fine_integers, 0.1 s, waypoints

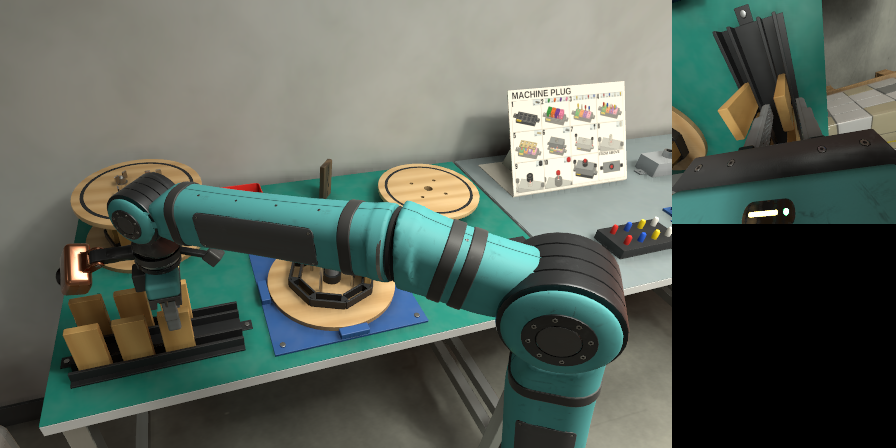R 630 333 108, 0 -1 -100, -94 35 0, 34. Camera 38 474 728, 61 -51 -60, -61 -79 5
62971,33258,10757,17833,-25824,102,3379

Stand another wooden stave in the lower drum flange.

62938,33230,10312,17957,-25761,98,3379
